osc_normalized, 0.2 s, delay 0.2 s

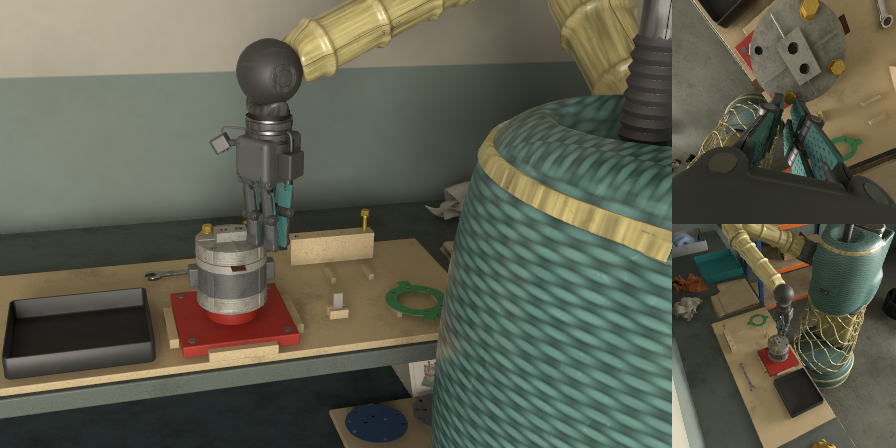R 577 -22 180, 0 1 -100, 21 -98 -1, 12. Base. Camera -247 658 642, 66 -65 -38, -69 -72 3

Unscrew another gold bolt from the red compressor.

[0.035, -0.037, 0.001, -0.007, 0.000, 0.589, 0.87, 0.000, 0.000, 0.000]
